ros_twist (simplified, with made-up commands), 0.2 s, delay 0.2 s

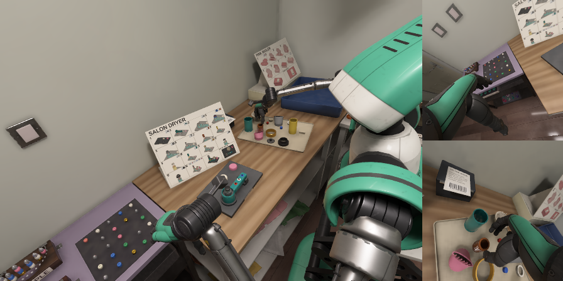R 577 -434 93, 0 1 -100, 71 -71 -1, 45, tips 14 17 124, 23 77 125, 6 77 125, -10 41 66, -21 40 59. L 445 429 278, 0 0 -100, -100 0 0, 96, tips 15 12 123, 21 -106 124, 4 -106 125, -13 -107 122, -28 -104 102. Base. Camera 164 602 799, 49 -64 -59, -84 -52 -15

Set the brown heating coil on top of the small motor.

right_twist: {linear: {x: 0.000, y: 0.000, z: 0.000}, angular: {x: 0.00, y: 0.00, z: 0.00}}
right_gripper: {position: 0.045}
right_thumb: {thumb_x: 0.000, thumb_y: 0.000, thumb_z: 0.000}
right_index: {index_x: 0.000, index_y: 0.000, index_z: 0.000}
right_middle: {middle_x: 0.000, middle_y: 0.000, middle_z: 0.000}
right_ring: {ring_x: 0.000, ring_y: 0.000, ring_z: 0.000}
right_little: {little_x: 0.000, little_y: 0.000, little_z: 0.000}
left_twist: {linear: {x: 0.000, y: 0.000, z: 0.000}, angular: {x: 0.00, y: 0.00, z: 0.00}}
left_gripper: {position: 0.096}
left_thumb: {thumb_x: 0.000, thumb_y: 0.000, thumb_z: 0.000}
left_index: {index_x: 0.000, index_y: 0.000, index_z: 0.000}
left_middle: {middle_x: 0.000, middle_y: 0.000, middle_z: 0.000}
left_ring: {ring_x: 0.000, ring_y: 0.000, ring_z: 0.000}
left_little: {little_x: 0.000, little_y: 0.000, little_z: 0.000}
cmd_vel: {linear: {x: 0.000, y: 0.000}, angular: {z: 0.00}}
